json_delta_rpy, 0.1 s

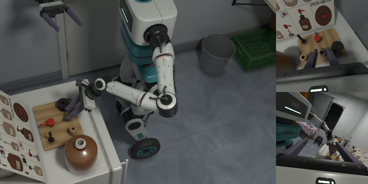R 415 -41 273, -41 91 -7, 86 41 30, 128. L 497 317 66, 61 -7 -79, -11 -99 0, 40. Base. Camera 611 1289 1522, -26 -55 -79, -95 30 10

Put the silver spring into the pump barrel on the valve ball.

{"left": {"position": {"x": 0.8, "y": 0.4, "z": -0.2}, "grip": 0.16}}
